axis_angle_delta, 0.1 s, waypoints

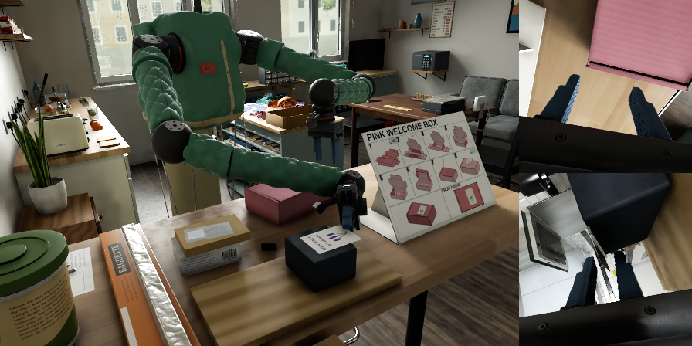R 997 -279 93, 55 -83 -11, 5 16 -99, 23. L 728 -7 137, 9 -1 -100, -99 6 -9, 60. Base. Camera 1420 -914 526, -70 62 -36, 68 73 -5

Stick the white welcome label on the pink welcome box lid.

right position: -0.1 0.1 0.0; rotation: 0.89 -0.41 0.19 0.5; gripper: 0.8
left position: 0.1 0.0 0.0; rotation: -0.46 -0.74 -0.50 0.8
base: 0.0 0.0 0.0
